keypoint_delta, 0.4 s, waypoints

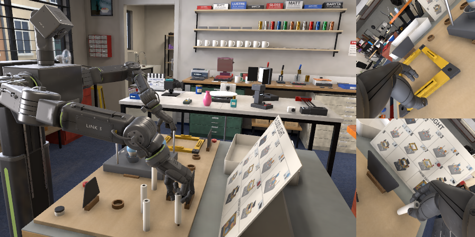R 11 379 625, 0 100 0, 100 0 -7, 11, tips 13 26 104, 20 49 105, 5 51 105, -8 34 51, -18 33 46. L -51 418 1269, 0 100 0, -97 0 26, 50, tips 12 -8 104, 20 -70 105, 5 -70 105, -8 -34 56, -18 -32 50. Base. Camera 476, 1 26 97, 100 -3 0

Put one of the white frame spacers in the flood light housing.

R499422520511501500490501502t500508498i499497499m501496498r500501498l501501498 L500500500504500499496500502t500500500i500500500m500500500r500500499l500500500 B500500500
